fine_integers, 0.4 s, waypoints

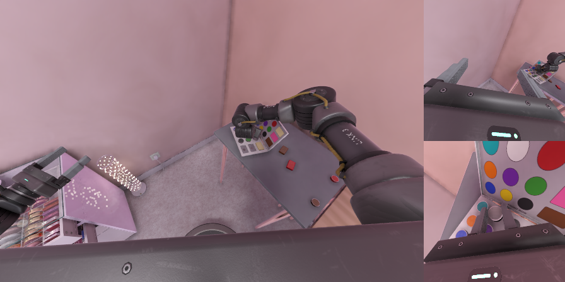R 658 -275 48, 60 -49 -64, -63 -78 0, 30. L 392 435 255, 91 -41 -7, -40 -91 9, 110. Camera 125 -4 648, 61 -3 -79, -6 -100 0
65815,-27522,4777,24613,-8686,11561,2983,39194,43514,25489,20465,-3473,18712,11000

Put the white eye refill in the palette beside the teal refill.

65823,-27569,4231,24621,-8675,11551,2007,39192,43533,25480,20466,-3462,18719,11000
